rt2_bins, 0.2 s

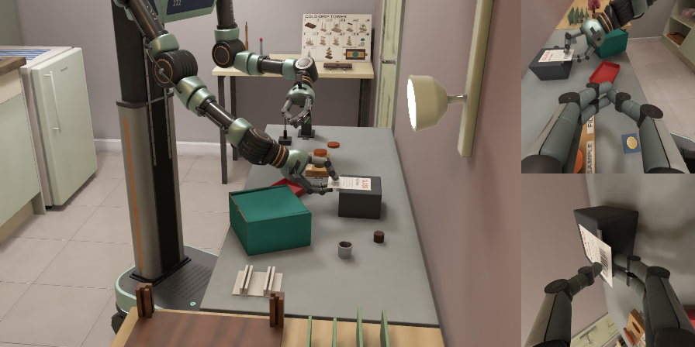R 689 -143 878, 67 55 -50, -47 -20 -86, 16, tips 0 -17 145, 12 16 147, -12 16 147. L 475 39 961, 29 -83 -47, -95 -30 -6, 0, tips 0 6 144, 12 -3 146, -12 -2 146. Base. Camera 1312 -1440 1521, -50 77 -40, 84 54 -1

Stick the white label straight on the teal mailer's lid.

0 128 128 128 128 128 128 222 128 128 128 128 128 128 128 128 128 128 128 128 128 128 128 255 128 128 128 128 128 128 128 128 128 128 128 128
